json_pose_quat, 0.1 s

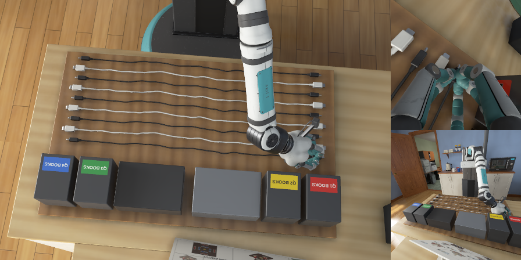R 675 367 32, -1 72 -69, 95 -20 -22, 6, tips 0 -10 143, 9 -3 143, 5 7 143, -4 14 145, -11 -8 145. Base. Camera 1075 31 1412, -31 -2 -95, -7 100 0
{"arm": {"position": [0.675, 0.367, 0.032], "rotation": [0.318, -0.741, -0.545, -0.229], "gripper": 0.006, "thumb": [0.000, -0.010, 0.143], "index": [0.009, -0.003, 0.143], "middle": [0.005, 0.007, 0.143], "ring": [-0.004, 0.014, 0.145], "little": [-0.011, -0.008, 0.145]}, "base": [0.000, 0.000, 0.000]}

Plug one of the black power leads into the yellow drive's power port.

{"arm": {"position": [0.675, 0.367, 0.042], "rotation": [0.317, -0.743, -0.544, -0.229], "gripper": 0.000, "thumb": [0.000, -0.001, 0.138], "index": [-0.003, 0.001, 0.135], "middle": [-0.002, -0.003, 0.134], "ring": [0.003, -0.003, 0.134], "little": [0.004, 0.002, 0.134]}}
